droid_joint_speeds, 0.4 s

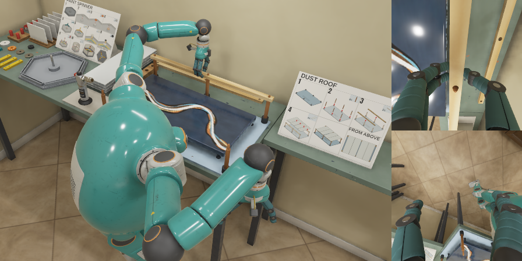R joints 108 134 -66 127 -57 107 45, 216 -442 1135, 0 0 -100, -93 37 0, 126, tips 0 -75 146, 12 74 147, -12 74 147. L joints 74 95 -52 92 -79 93 55, 451 471 1018, 1 -2 -100, 80 60 0, 20, tips 0 19 145, 12 -19 146, -12 -19 146. Torso joints 459. Base. Camera -172 -975 2000, 29 70 -65, 93 -36 3

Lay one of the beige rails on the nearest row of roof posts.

[0.00, 0.00, 0.00, 0.00, 0.00, 0.00, 0.00, 0.00, 0.000, 0.000, 0.000, 0.000, 0.000, 0.000, 0.000, 0.000, 0.000, 0.00, 0.00, 0.00, 0.00, 0.00, 0.00, 0.00, 0.77, 0.000, 0.055, 0.021, 0.000, -0.050, 0.012, 0.000, -0.051, 0.013, 0.000, 0.000, 0.000, 0.000]
